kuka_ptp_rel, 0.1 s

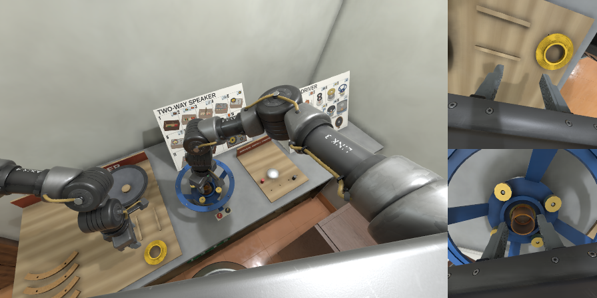R joints 78 -6 -115 76 -65 -6 121, 476 11 83, 1 0 -100, -78 63 0, 48. L joints 77 38 -121 129 -65 -32 109, 319 263 97, 1 1 -100, -92 -39 -1, 60. Torso joints 875. Base. Camera 125 -11 764, 61 -9 -79, -15 -99 0

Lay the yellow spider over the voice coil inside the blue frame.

R: PTP_REL {A1 1.25, A2 0.43, A3 1.13, A4 1.72, A5 -1.30, A6 0.38, A7 1.08}
L: PTP_REL {A1 -1.94, A2 -3.01, A3 -0.53, A4 -0.15, A5 -0.74, A6 -2.12, A7 3.02}
